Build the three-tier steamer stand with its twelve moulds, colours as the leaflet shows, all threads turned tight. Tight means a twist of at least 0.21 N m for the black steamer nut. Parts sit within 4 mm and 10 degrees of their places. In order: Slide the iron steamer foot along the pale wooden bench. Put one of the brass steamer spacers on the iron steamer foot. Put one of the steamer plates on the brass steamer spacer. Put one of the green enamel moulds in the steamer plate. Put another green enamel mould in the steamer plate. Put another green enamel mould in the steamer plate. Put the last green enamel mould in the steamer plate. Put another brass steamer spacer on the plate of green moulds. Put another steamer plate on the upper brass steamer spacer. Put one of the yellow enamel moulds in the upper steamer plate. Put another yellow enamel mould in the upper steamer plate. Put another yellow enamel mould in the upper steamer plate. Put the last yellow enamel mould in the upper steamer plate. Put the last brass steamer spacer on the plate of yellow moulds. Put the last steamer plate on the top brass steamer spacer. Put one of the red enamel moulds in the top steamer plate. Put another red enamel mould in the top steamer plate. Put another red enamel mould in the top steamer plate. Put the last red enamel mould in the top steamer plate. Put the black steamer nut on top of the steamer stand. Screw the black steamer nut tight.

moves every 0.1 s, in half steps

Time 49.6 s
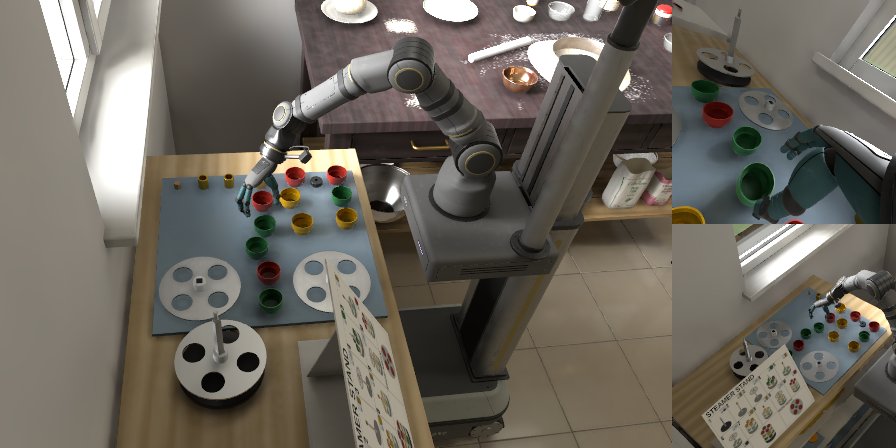C546 R480753501514597478414501448064t512501604i518578606m504578605e553660511

R502514498
R506528494
R508542490
R510546490
R508544490
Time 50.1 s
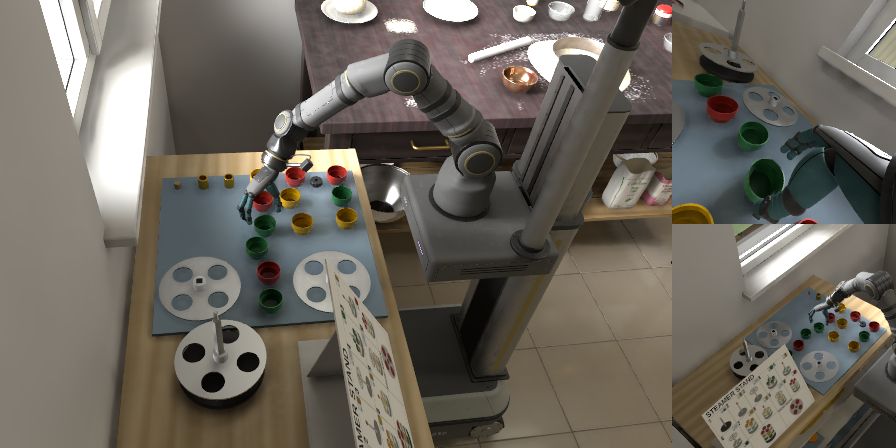C546 R481758500514597478414501448064t512501604i518578606m504578605e552662512

R508538492
R506526494
hold
hold
R500502500
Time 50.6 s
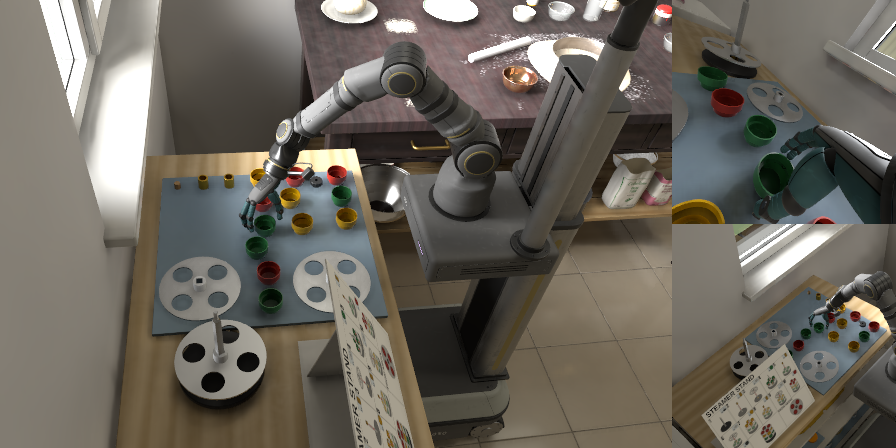C546 R482763499514597478414501448064t512501604i518578606m504578605e550663512

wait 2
Rt501504500i500499500m500497500
R500502500t501509500i500493500m500492500
Rt500513500i500489500m500488500
R500504500i500490500m500489500
Rt500504500i500495500m500495500
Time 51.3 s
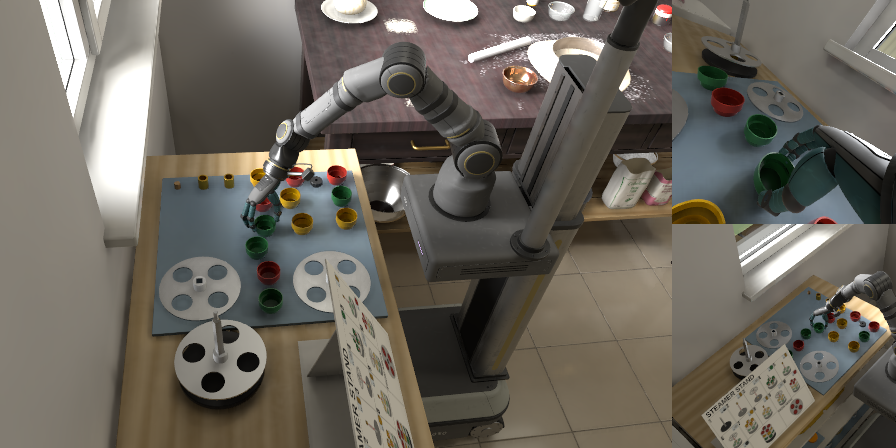C546 R482764499514597478414501448047t513510604i518569606m504569606e550664512

R500504500i500500499m500499500
Rt500509499i500497499m500498499
R500496500t501514498i499494499m500496498
R498472500t501514499i499493500m500495499
R498442500t500515498i499491500m500493499
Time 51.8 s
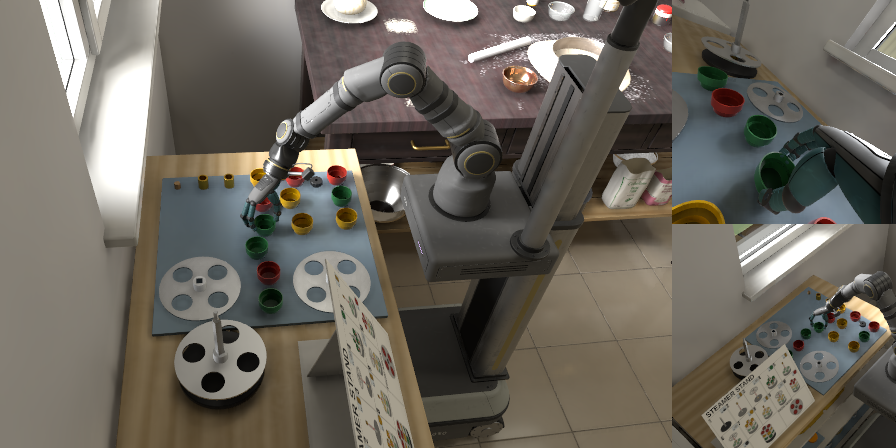C546 R482763499514597478414501448045t513511604i518569605m504569605e550663512

R498406498
R498386488t500514498i500491499
R493398450
R487428408e531478458
R480460372
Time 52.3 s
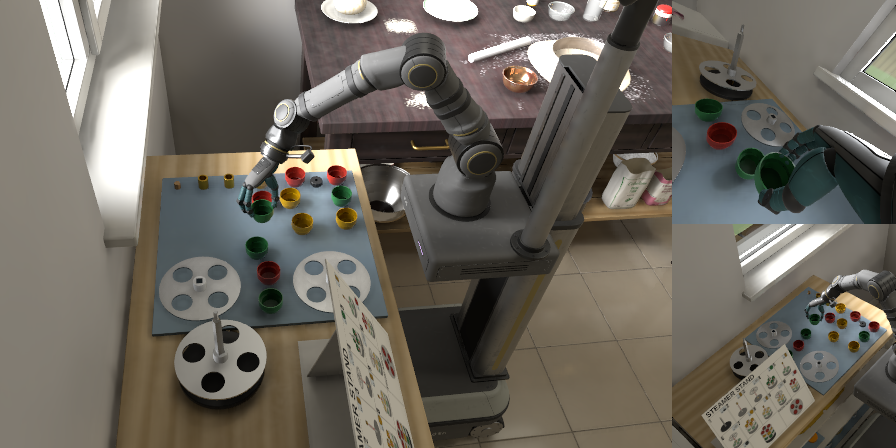C546 R480745491514597478414501448045t513511604i518569605m503569605e558656509

R478482352
R478492344
R478498342
R478500342500500500500
R478500344
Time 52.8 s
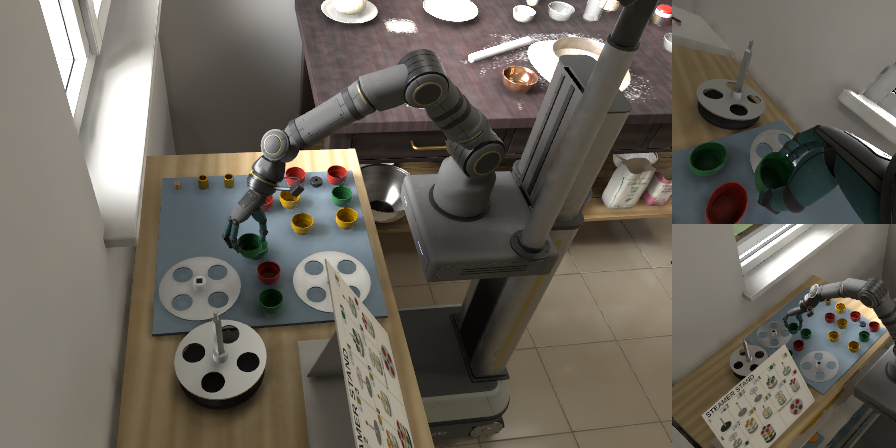C546 R476744462515597479414502448045t513511604i518569605m503569605e557659498

R478500344
R478498344
R480500348
R480500356
R482504370
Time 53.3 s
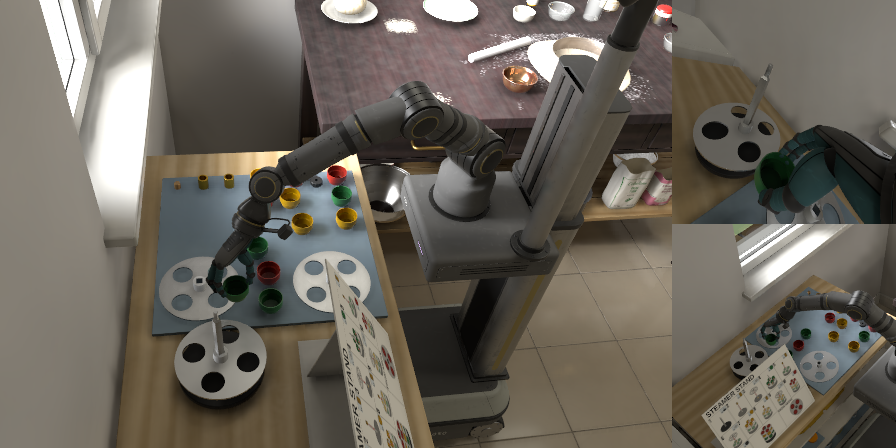C546 R472744433515597479414502448045t513511604i518569605m503569605e554667484

R485510388
R489520416
R493528442
R496524468
hold
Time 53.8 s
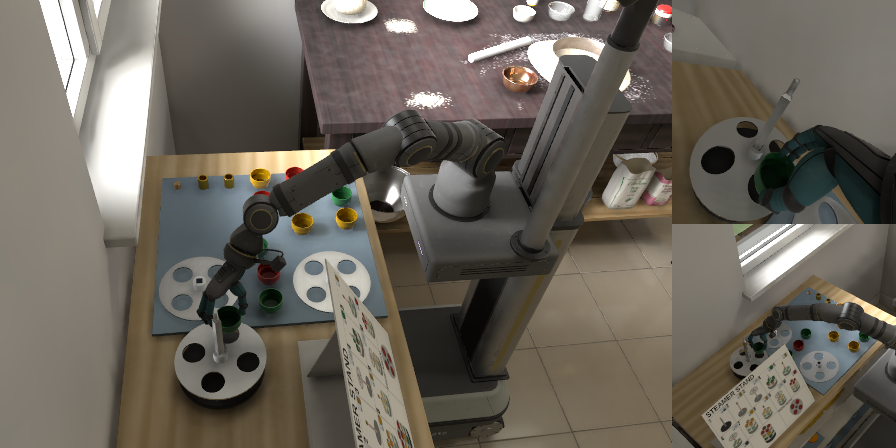C546 R470748419515597479414502448045t513511604i518569605m503569605e552678476

hold
hold
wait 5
R500498504
hold
hold
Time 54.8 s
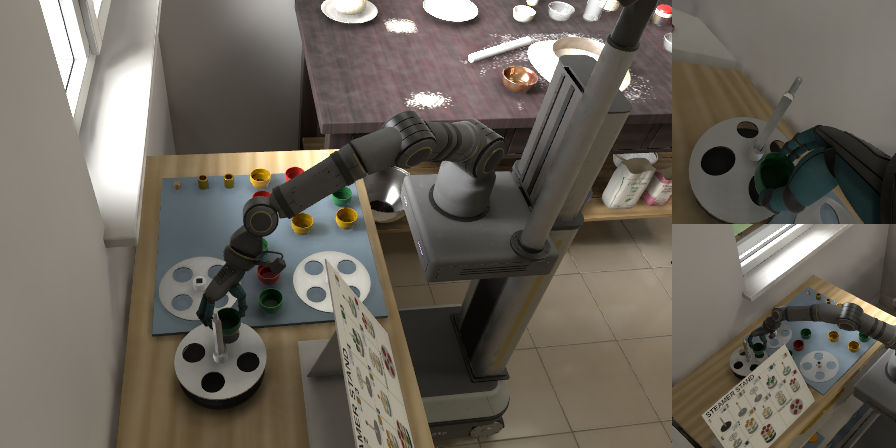C546 R470749419514597478414501448045t513511604i518569605m503569605e551678476

hold
R500508502
R500518500e500510492
R500528500
R500530500
R500532502
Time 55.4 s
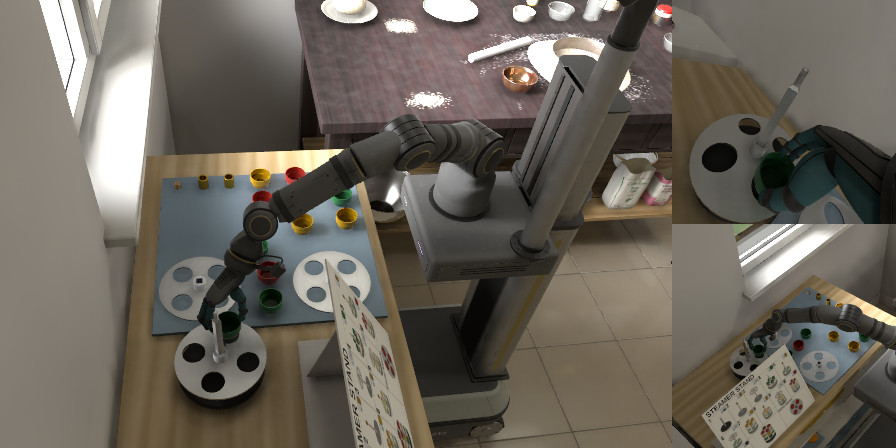C546 R470752418515597479414501448045t513511604i518569605m503569605e551680475

R500532504
R500528504
R500522502
R500514502
hold
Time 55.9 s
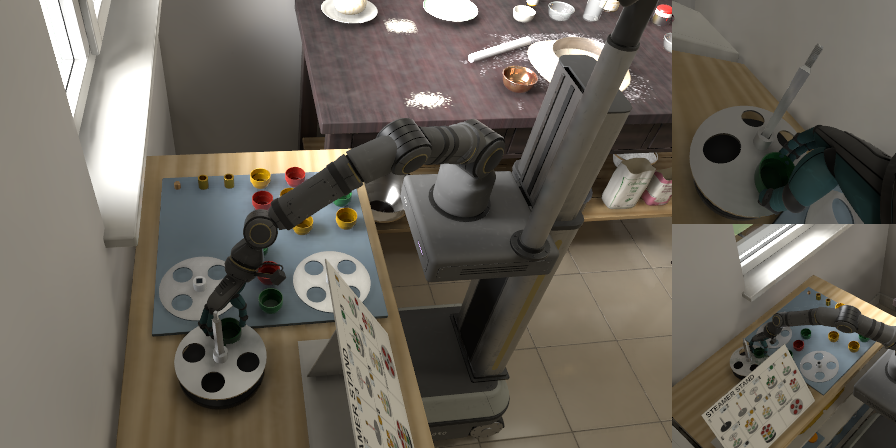C546 R470757418515597479414501448045t513511604i518569605m503569605e550682475

R500502502
hold
hold
R500500502t500507500i500496500m500497500
Rt499500500i500499500m500499500
R500498502t500499500i500501500m500501500
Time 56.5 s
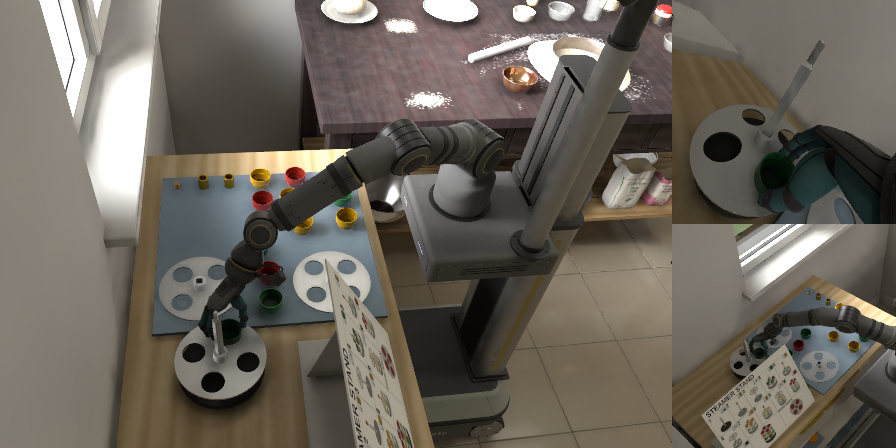C546 R470758418514597479414501448046t513510605i518569605m503569606e550682475

R500490502t500499500i500502500m500502500
R500470502t500499500i500503500m500503500
R500450506500498502500t500498500i500503500m500503500
R504442526502486508500t500492500i500508500m500508500
R509446548504474514500i500506500m500506500
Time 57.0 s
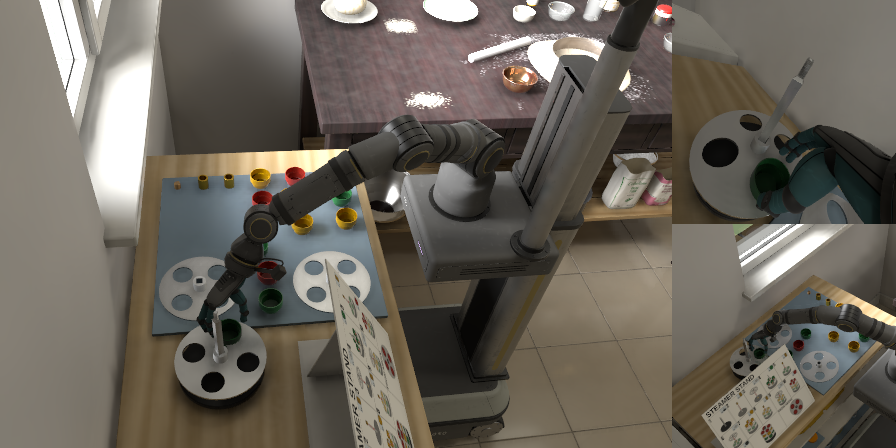C546 R470752419514597479415500447055t513507605i518574605m503574606e551679476

R515462570506462520500
R519478580506454522500
R519488582506452524500
R519494578506450524500
R519496574508450526500
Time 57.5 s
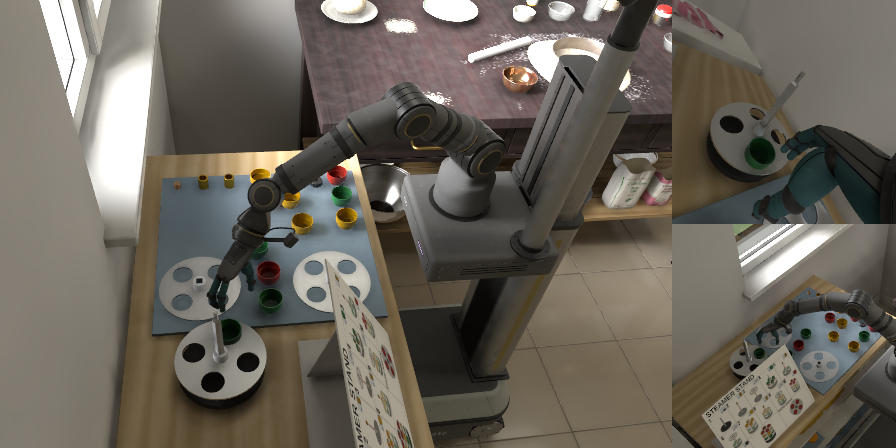C546 R472748431506599485430493428064t513501605i518578605m503578606e551669488

R519498572508450526500e499476552
R517498570508450526500
R517498568508450526500
R517500566508450524500
R517500566508450524500
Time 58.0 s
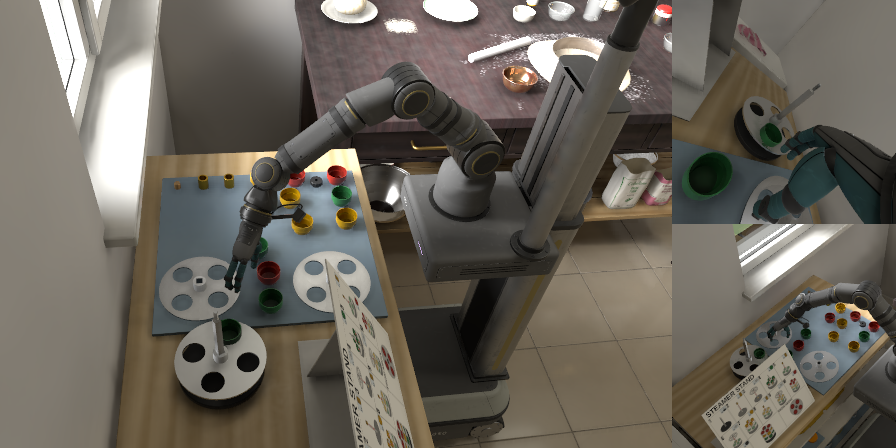C546 R476748446491599490462488408064t513501605i518578605m503578606e551665498

R517500566506450524500
R515498568506450526500
R517498568506450526500
R517500570508452526500
R517500572508452524500
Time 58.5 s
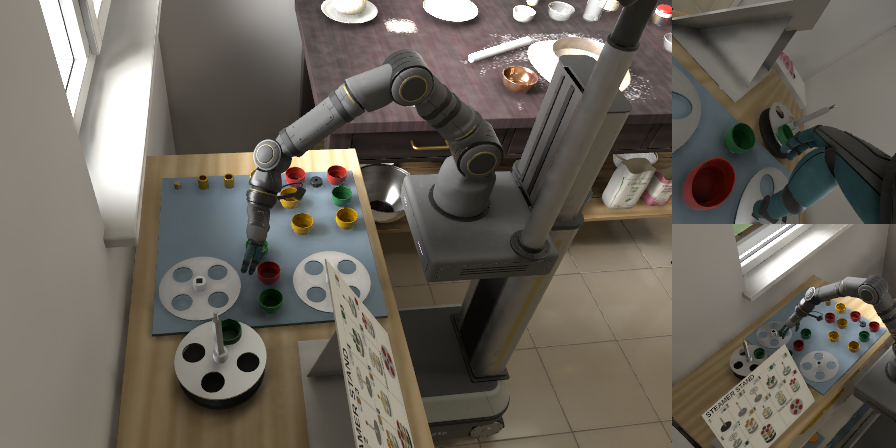C546 R478748458478597490496489401064t513501605i518578605m503578606e551663505

R517500576508452524500
R519502580508450524500
R519504586508452524500
R519510590506454524500
R517516590506460520500
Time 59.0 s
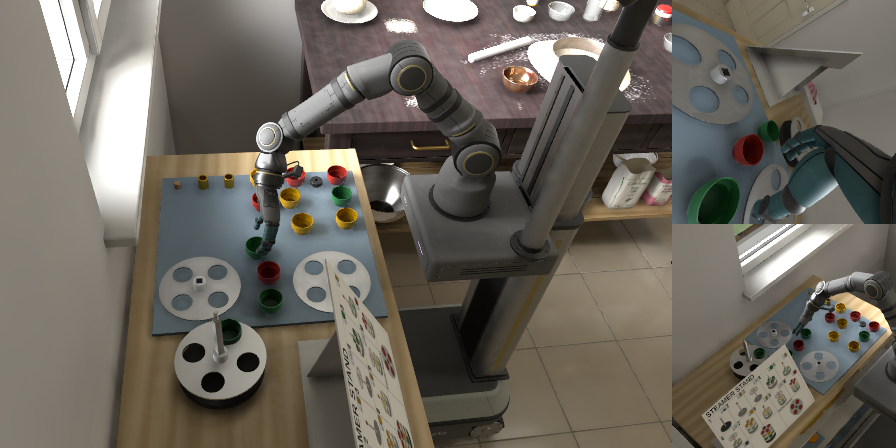C546 R481748472467593487525495403064t513501605i518578605m503578606e552661512

R513530574504472514500
R509538550
R504534528
hold
hold
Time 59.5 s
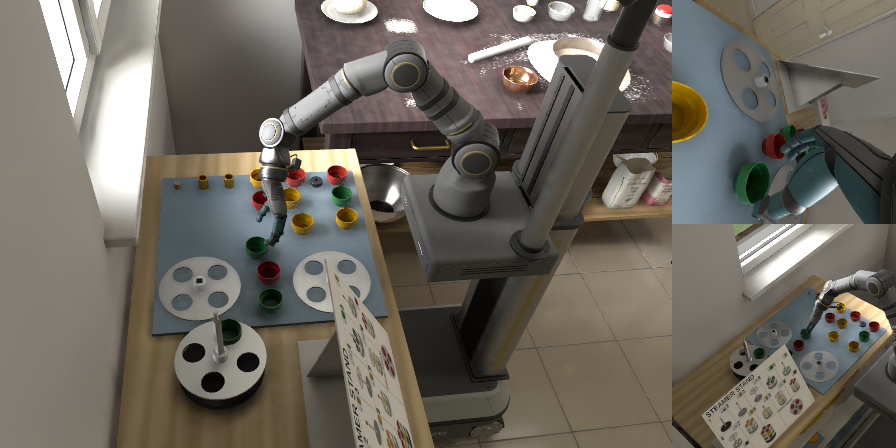C546 R483754483462591483540500408064t513501605i518578605m503578606e551663516

hold
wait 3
R498500500
R498500498
hold
hold
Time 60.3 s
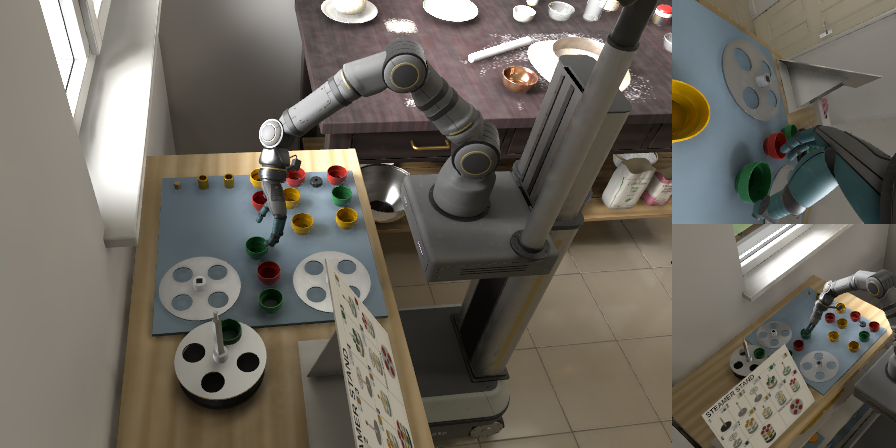C546 R483754483462591483540500408064t513501605i518578605m503578606e550663516

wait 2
R494512498
R490526496
R484538492
R482544492e472530492
R482542492
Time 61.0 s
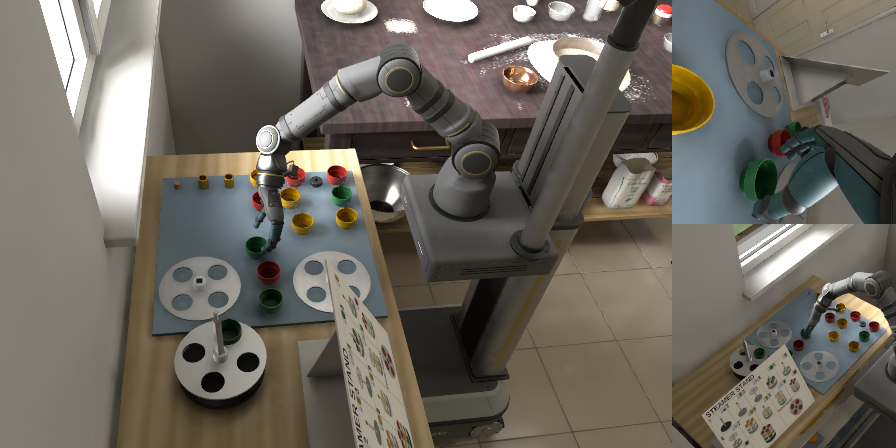C546 R481759482462591483540500408064t513501605i518578605m503578606e547667516

R484536494
R490524496
R494514498
hold
hold
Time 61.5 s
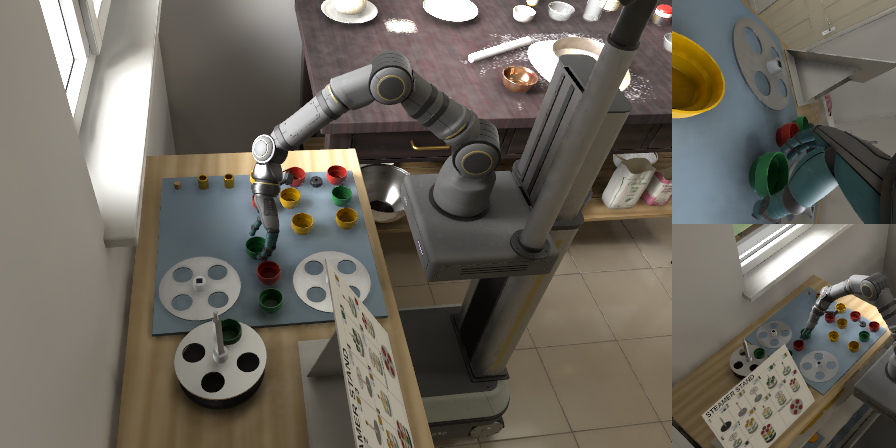C546 R479763481462591483540500408064t513501605i518578605m503578606e544670515

hold
Rt500502500i500497500m500498500
Rt500508500i500492500m500492500
R500502502t500511500i500488500m500488500
Rt500511500i500489500m500489500
R500504500t500504500i500495500m500495500
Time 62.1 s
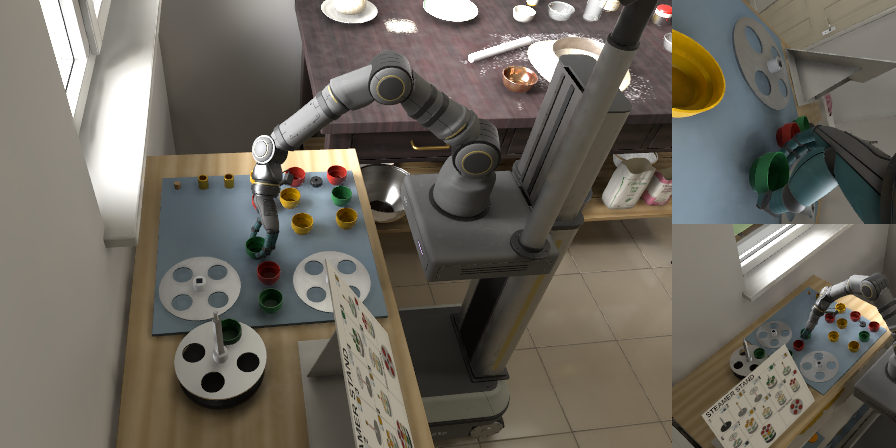C546 R479764481462591483540500408047t512508605i518568605m503568606e544670515

R500504500t500501500i499499500m500500499
R500502500t501507500i499496500m500498499
R500496502t501513499i499493499m500497499
R498472502t501514498i500492499m500496499
R498444500t501515498i500491499m501495499
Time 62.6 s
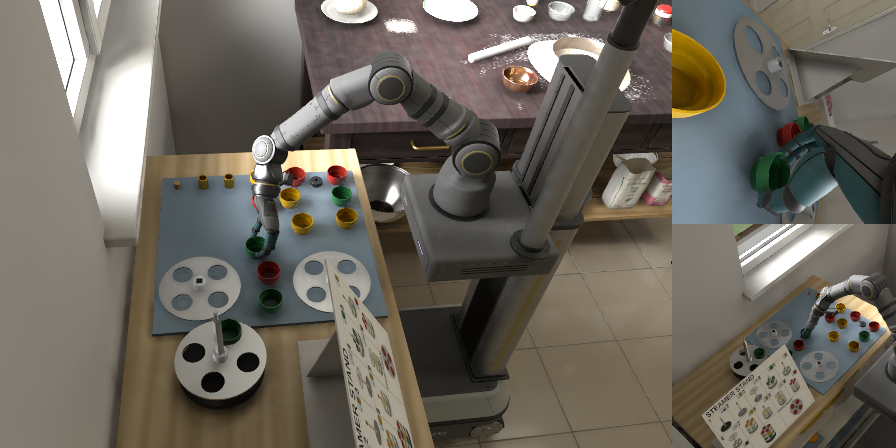C546 R479764481462591483540500408046t513509605i518567605m503568605e544670515

R498410498i500490499m501494499
R500390490500498500500
R501400454m500494499
R503426412
R506458374
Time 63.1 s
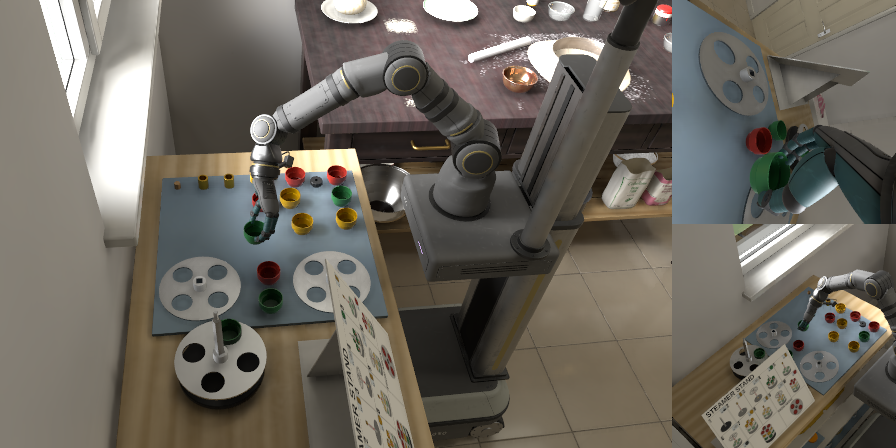C546 R479747476462591483540500408045t513509604i518567605m503567605e551663513

R506480356
R506490350
R506496348
R506498346e491524432
R508500346e491530426
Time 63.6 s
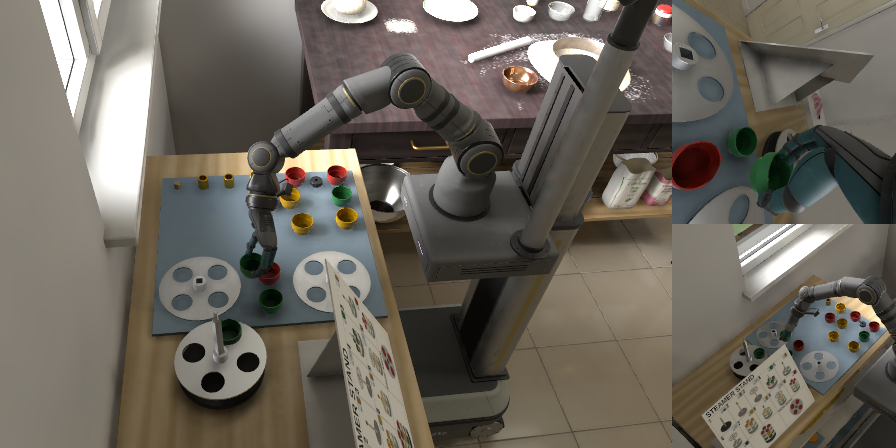C546 R480744451462591484541500409045t513509604i518567605m503567605e550664502

R508500346500500500500
R508498348
R506500354
R506500362
R506504376
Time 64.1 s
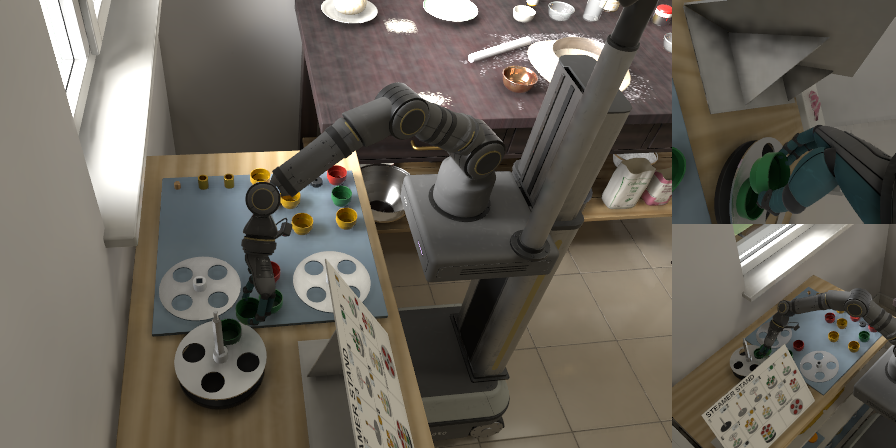C546 R481744420463591484541501409045t513509604i518567605m503567605e548673488

R505508394
R503520420
R503528444498500500500
R502524468
hold
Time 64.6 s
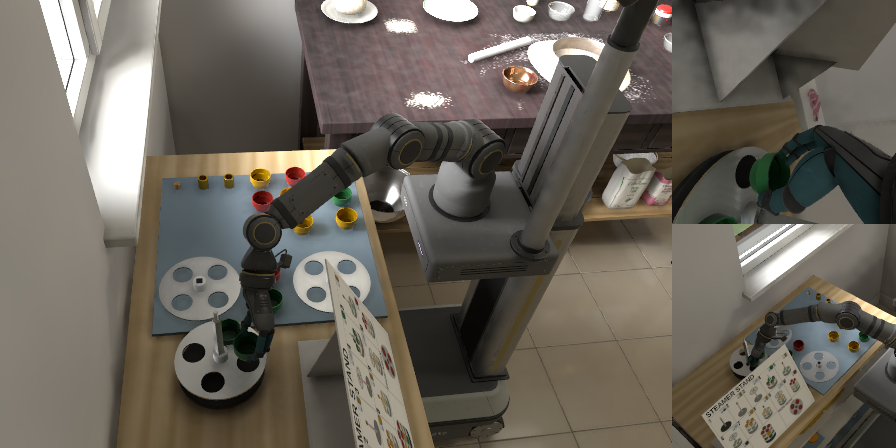C546 R482748404463591484540500409045t513509604i518567605m503567605e547683479

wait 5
R500498504
hold
hold
Rt499514499
hold
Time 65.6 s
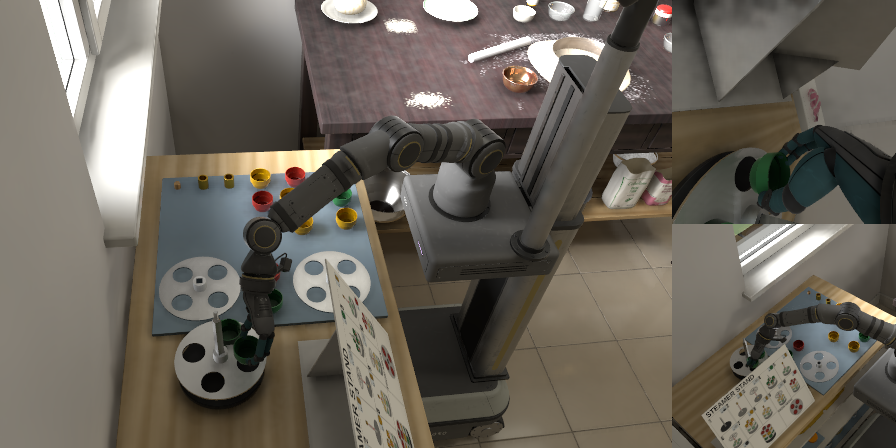C546 R482749403463591483541500409045t513509605i518567605m503567605e546683479

hold
R500508502500500498500
R500520502
R500528502t502515498
R500532502
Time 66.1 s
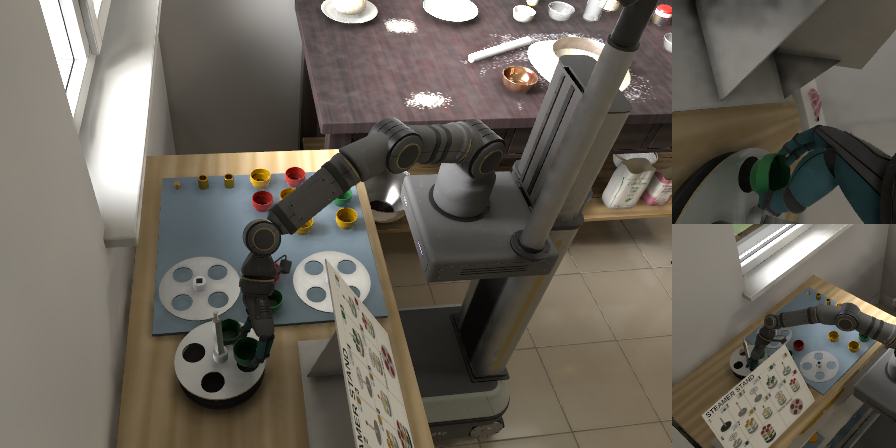C546 R482750403464592483541500409045t511509605i518566605m503567605e546685478

R500530502
R500530502
R500528504
R500524504
hold
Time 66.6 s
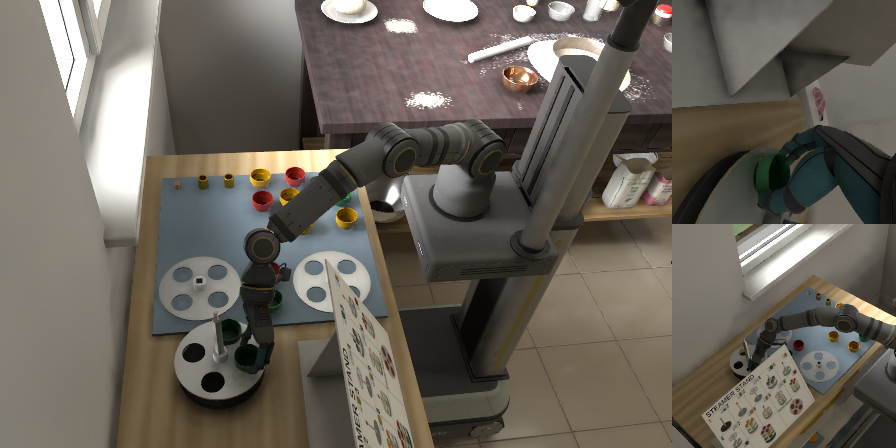C546 R482756403464592483541500409045t512509605i518566605m503567605e545687478

hold
R500502502
hold
hold
hold
R500500502t501511499i500493499m500496500
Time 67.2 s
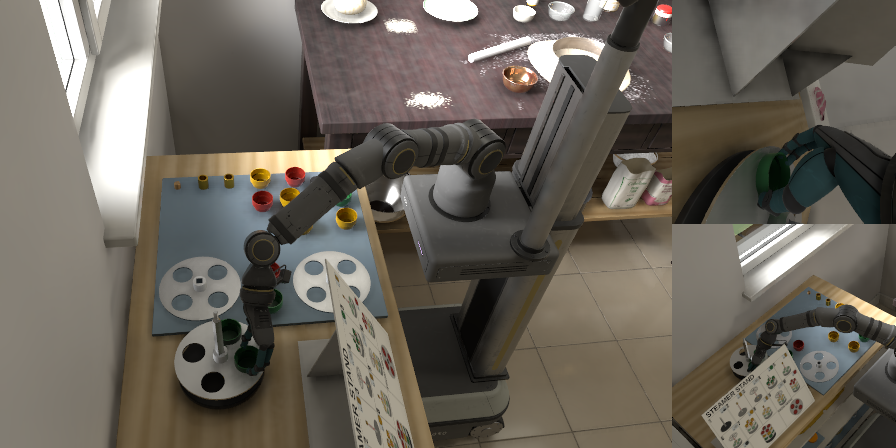C546 R482758403464592483541500409045t512509605i518567605m503567605e545688478

Rt500504500i500498500m500499500
R500498502t500499500i500501500m500501500
R500490502t500499500i500501500m500501500
R502470502t500498500i500502500m500502500
R502450508500502500500t500498500i500502500m500503500
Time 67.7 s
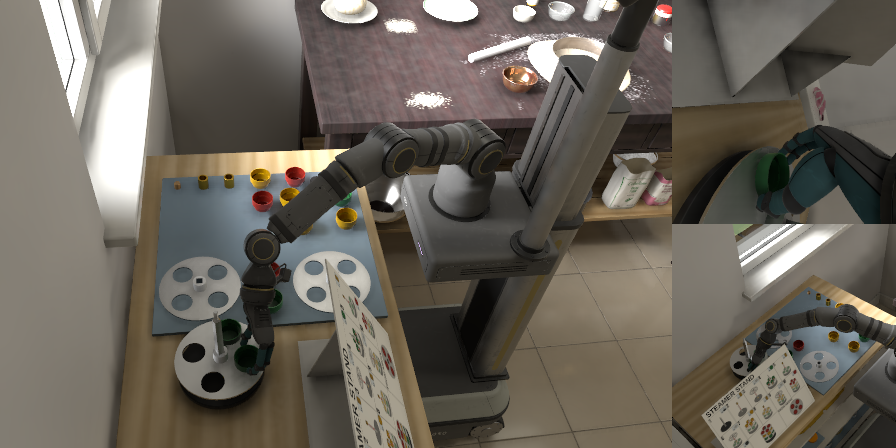C546 R482756403464592483541500409050t512507605i518569606m503569605e545687478

R508440534500506498500t500495500i500507500m500506500
R513444568498512496500t500494500i500509500m500508500
R519460608498520496500e529396566
R524476636498524494500i499503500e535396578
R528490652498528494500t501499500
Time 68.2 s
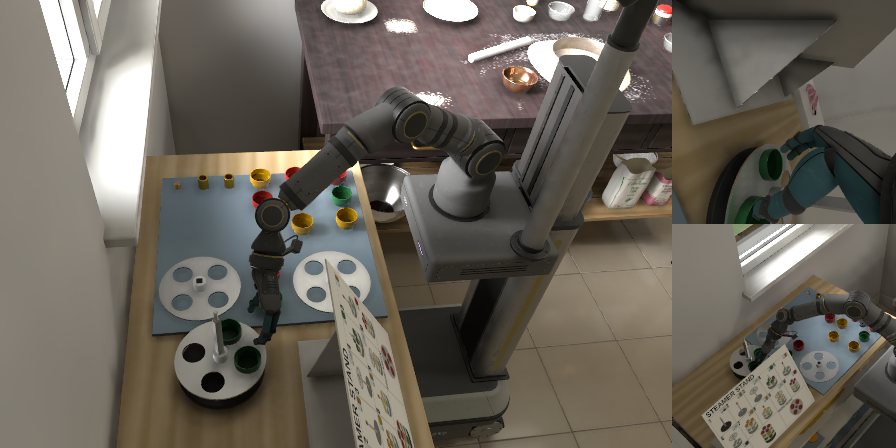C546 R485748419464592486531498405064t512501605i518578606m503577605e549672487

R530496658498532492500
R530498660498534492500
R530498660498538492500
R528500660498540490500
R528500660498542490500
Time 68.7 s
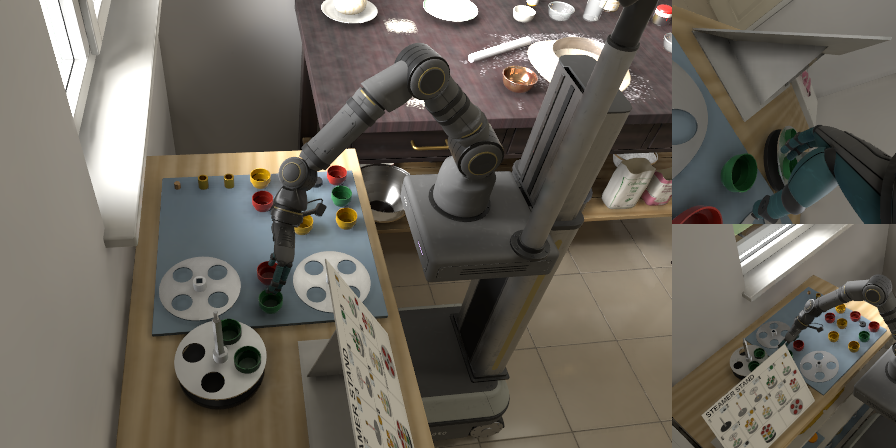C546 R490748448465594492508494400064t513501605i517577606m503578605e557658503

R528500658498542490500
R528500658498544490500
R528500658498546490500
R526500658496548490500
R526500658496548490500
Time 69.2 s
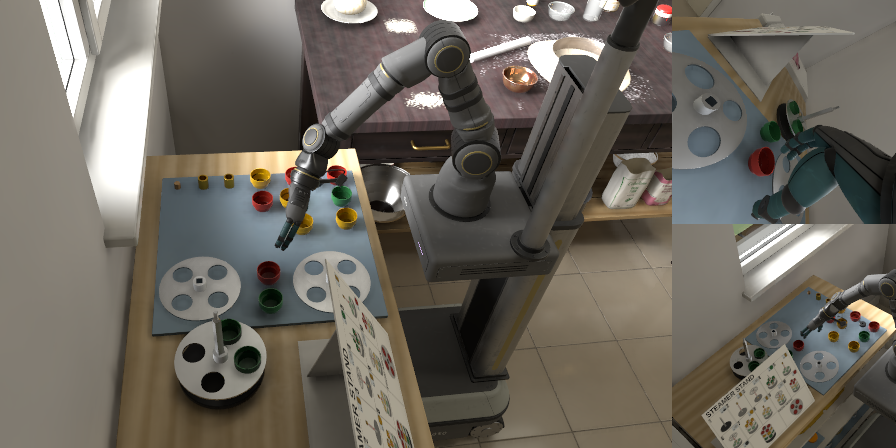C546 R496748478470595499478493403064t513501605i517577606m503578605e568650512

R526498658496548490500
R526498658498548488500
R528498658496548488500
R528500658496548488500
R528500658496548490500
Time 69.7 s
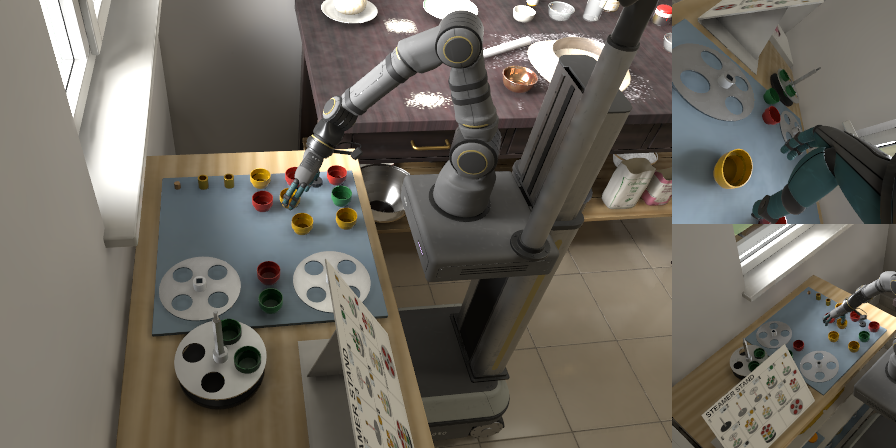C546 R501747508477597505449492415064t513501605i517577606m503578605e575647517

R526500658498548490500
R526498658498548490500
R526498658498548490500
R526498658498546490500
R526500658498544490500
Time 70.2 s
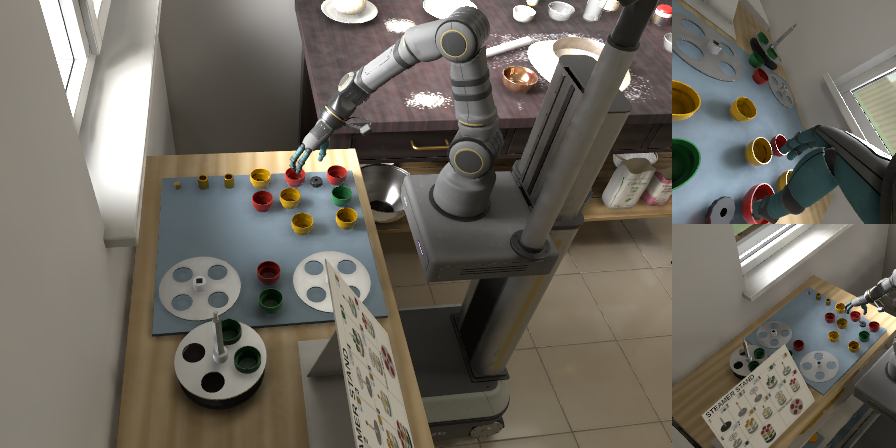C546 R507747538485599508425494434064t513501605i517577606m503578605e578647522

R526500658498542490500
R526500658498540492500
R526498658498538492500
R528498658498536492500
R528498658498534492500e467528548
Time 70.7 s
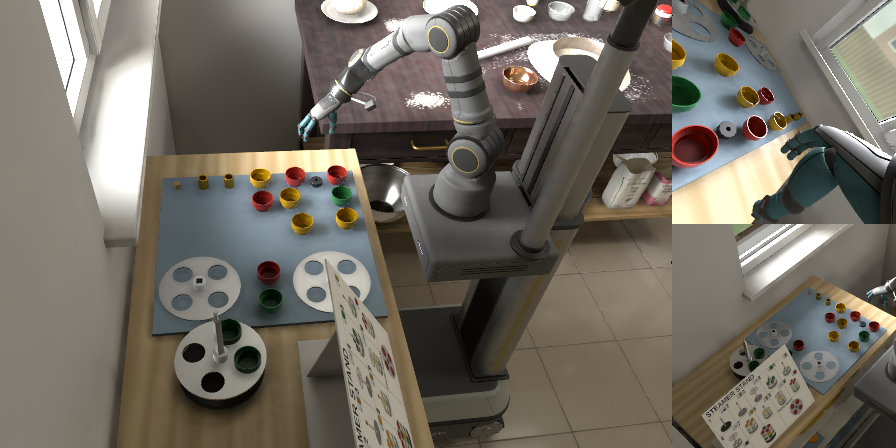C546 R512747568493599509410498456064t513501605i517577606m503578605e574650529

R526500652498530494500
R524500644500526496500
R522500626500522496500
R519500604500516496500
R513500568500512498500
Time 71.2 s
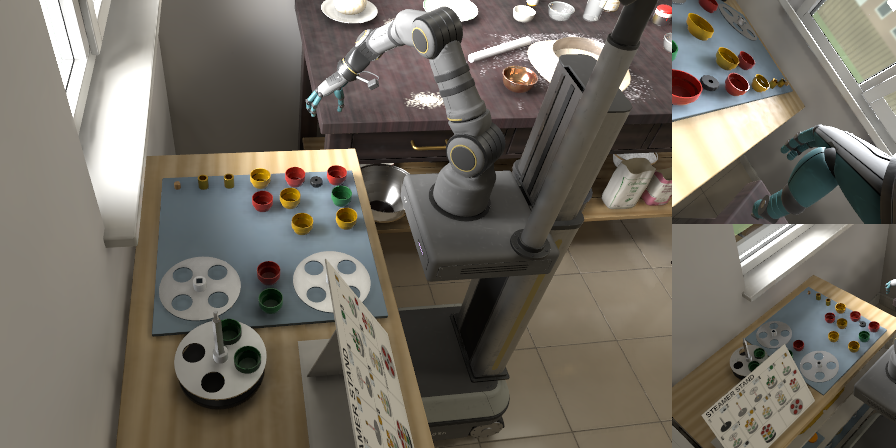C546 R517747593498600508405501470064t513501605i517577606m503578605e569657539

R506500538
hold
hold
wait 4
R498500498
R498500496
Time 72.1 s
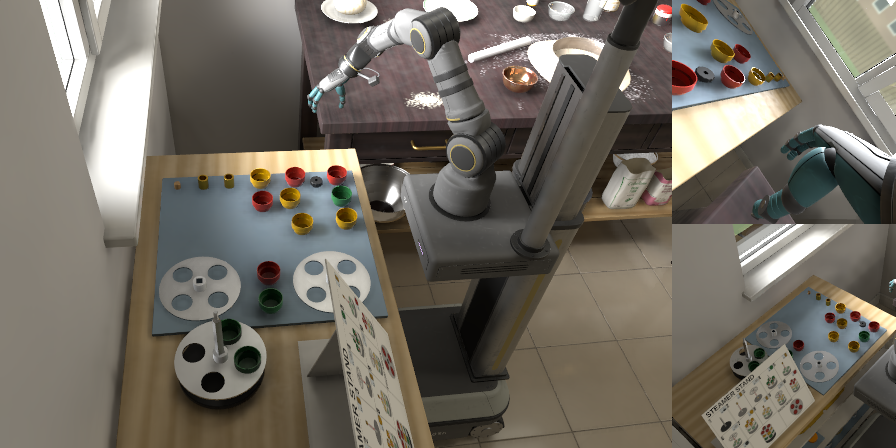C546 R518747596498600509404500472064t513501605i517577606m503578605e568658541

hold
hold
hold
hold
B500503500
B500511500
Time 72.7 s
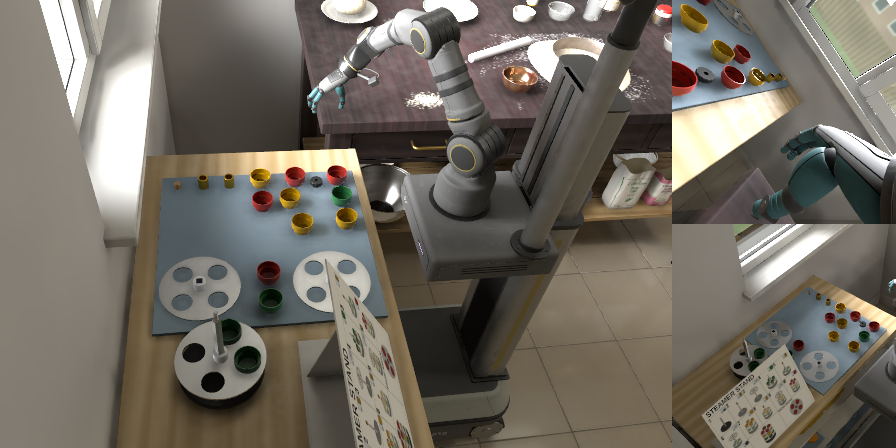C546 R518747595498600508404500472064t513501605i517577606m503578605e568658541

B500524500
B500537501
B500548501
B500557501
B500565501
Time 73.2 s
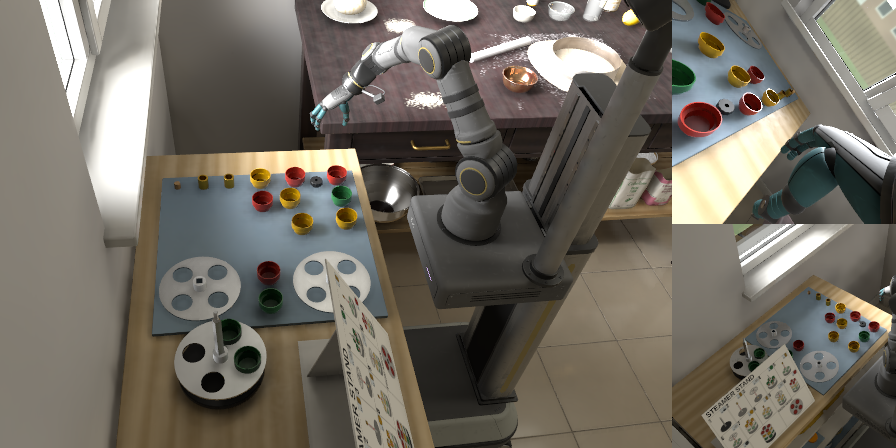C546 R520747573498600508404500472064t513501605i517577606m503578605e571658522

B499569501
B499570501
B500569501
B500565501
B500558500
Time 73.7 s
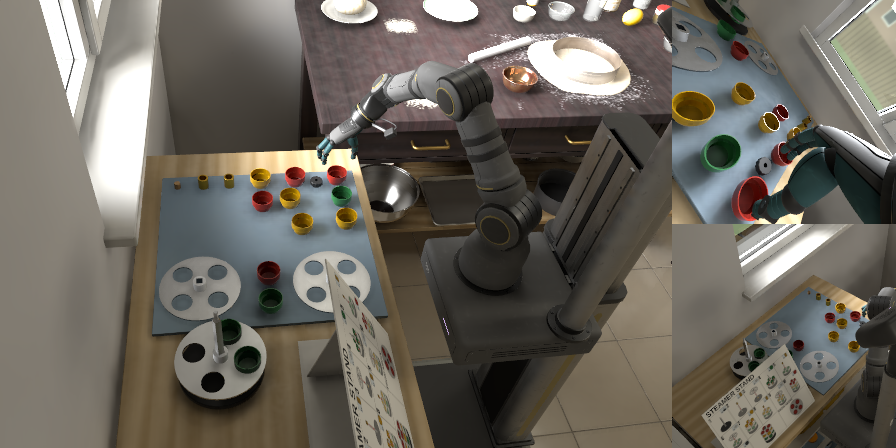C546 R525747539498600509404501472064t513501605i517577606m503578605e576658488

B500549500
B500538500
B500525501
B500512500
hold
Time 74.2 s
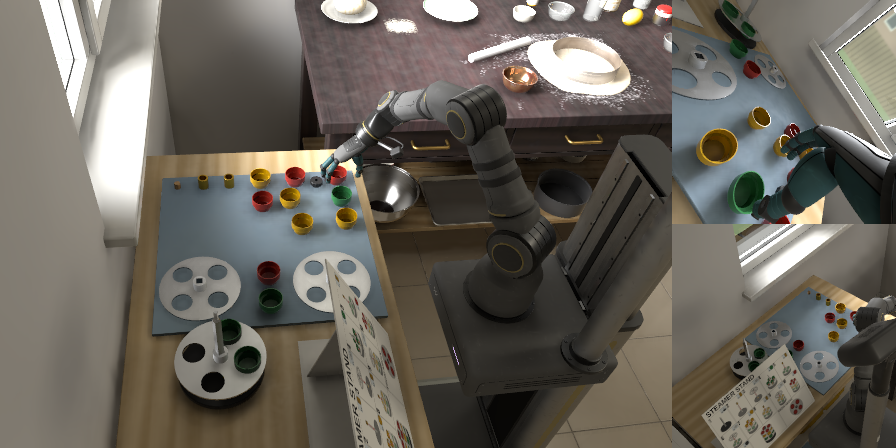C546 R527747525498600509404501472064t513501605i517577606m503578605e578658471

hold
hold
hold
R500522502
R502544506
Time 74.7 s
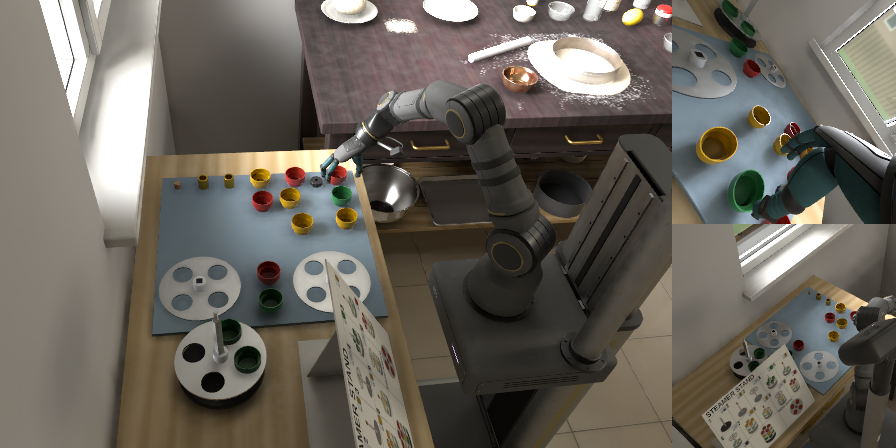C546 R527748526498600509404500472064t513501605i517577606m503578605e578658471

R504566510
R504574510
R504572510
R502562508500502500500
R502542504
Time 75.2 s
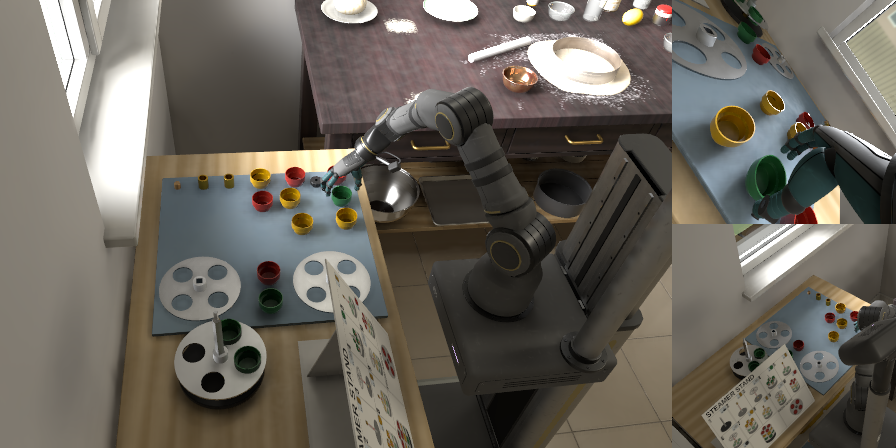C546 R528761527498600508404500472064t513501605i517577606m503578605e575664477

hold
hold
hold
hold
R498502500t500502500i500499500m500497500
Rt500508500i500493500m500492500
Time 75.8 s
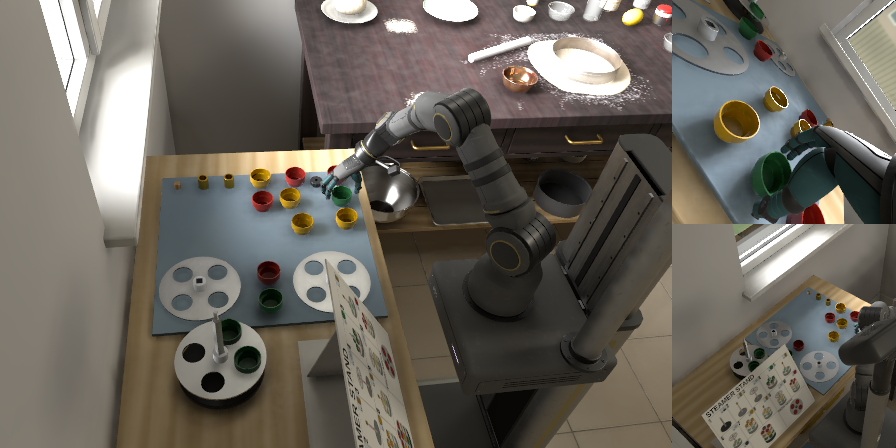C546 R528763528498600508404500472064t513501605i517577606m503577605e575665478

R498504500t500511500i500490500m500488500
Rt500511500i500490500m500489500
R500504500t500504500i500496500m500495500
Rt500501500i500500499m500499500
Rt500506499i500497499m500498499
R500496498t500512499i500494499m500496499
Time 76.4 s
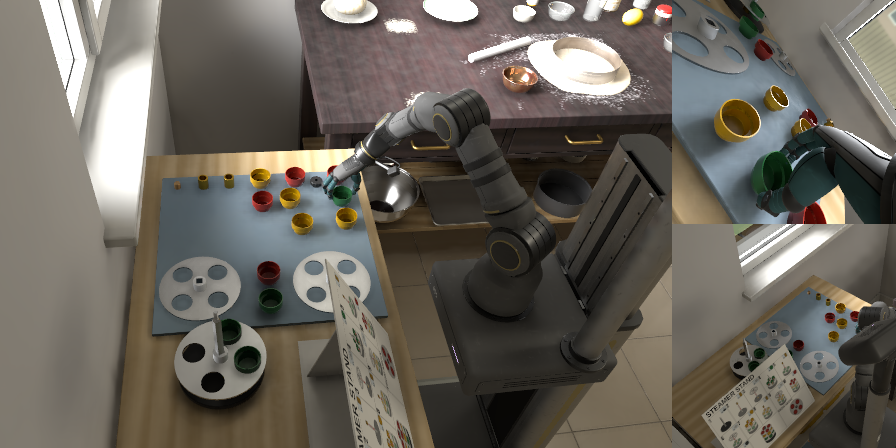C546 R528764528498600509404500472047t513509605i518569605m503568606e575666479

R498472496t500513499i500492500
R496444490t501515499i500490500m501493499
R484418468t501514498i500490499
R472408440
R457414408
